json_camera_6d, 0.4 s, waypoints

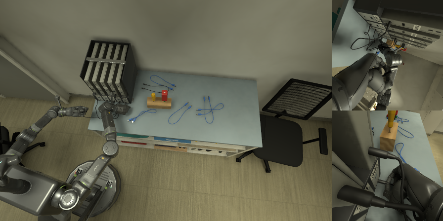R -329 -35 1442, -4 -13 99, 97 23 7, 0, tips 17 37 105, 19 51 108, 7 45 63, -10 43 56, -22 41 51. L -552 1 1212, 85 12 -52, -53 17 -83, 1, tips 18 -34 107, 19 -55 107, 7 -46 63, -11 -43 55, -22 -42 51. Base. Camera 1354, 1 -36 -93
{"right": {"position": [-0.329, -0.035, 1.442], "rotation": [0.235, -0.965, -0.120, 0.971, 0.227, 0.071], "gripper": 0.000, "thumb": [0.017, 0.037, 0.105], "index": [0.019, 0.051, 0.108], "middle": [0.007, 0.045, 0.063], "ring": [-0.010, 0.043, 0.056], "little": [-0.022, 0.041, 0.051]}, "left": {"position": [-0.552, 0.001, 1.212], "rotation": [0.009, -0.978, -0.210, -0.533, 0.173, -0.828], "gripper": 0.001, "thumb": [0.018, -0.034, 0.107], "index": [0.019, -0.055, 0.107], "middle": [0.007, -0.046, 0.063], "ring": [-0.011, -0.043, 0.055], "little": [-0.022, -0.042, 0.051]}, "base": [0.000, 0.000, 0.000]}

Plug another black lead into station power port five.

{"right": {"position": [-0.330, -0.043, 1.443], "rotation": [0.228, -0.966, -0.118, 0.973, 0.220, 0.075], "gripper": 0.000, "thumb": [0.019, 0.047, 0.100], "index": [0.021, 0.041, 0.101], "middle": [0.007, 0.045, 0.063], "ring": [-0.011, 0.043, 0.055], "little": [-0.022, 0.041, 0.051]}, "left": {"position": [-0.552, 0.001, 1.212], "rotation": [0.010, -0.978, -0.209, -0.533, 0.172, -0.828], "gripper": 0.000, "thumb": [0.019, -0.040, 0.105], "index": [0.020, -0.049, 0.104], "middle": [0.007, -0.045, 0.063], "ring": [-0.011, -0.043, 0.055], "little": [-0.022, -0.042, 0.051]}, "base": [0.000, 0.000, 0.000]}
